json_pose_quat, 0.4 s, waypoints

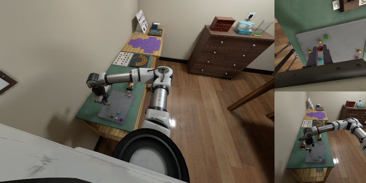R 525 335 88, 0 0 -100, 100 -4 0, 16. Base. Camera 243 19 665, 60 16 -79, 25 -97 0
{"arm": {"position": [0.525, 0.335, 0.088], "rotation": [0.001, -0.720, -0.694, 0.000], "gripper": 0.016}, "base": [0.000, 0.000, 0.000]}

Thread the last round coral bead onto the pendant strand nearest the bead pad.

{"arm": {"position": [0.613, 0.296, 0.114], "rotation": [0.001, -0.717, -0.697, 0.000], "gripper": 0.012}}
